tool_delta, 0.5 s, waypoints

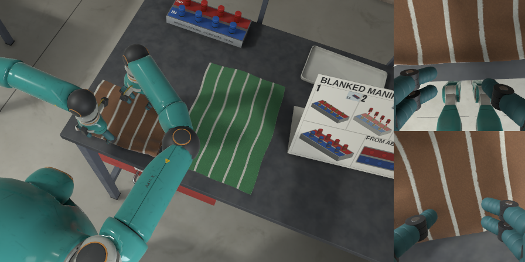R -147 1050 603, -6 100 -4, -88 -4 47, 49, tips 0 -34 145, 12 32 146, -12 32 146. L -265 1050 475, -1 100 5, 88 4 -47, 49, tips 0 34 145, 12 -33 146, -12 -33 146. Base. Camera 1119, 4 90 43, 100 -4 0

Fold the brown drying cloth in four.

R479533518502503459500t500500500i500500500m500500500 L524530518502501459501t500500500i500500500m500500500 B500500500
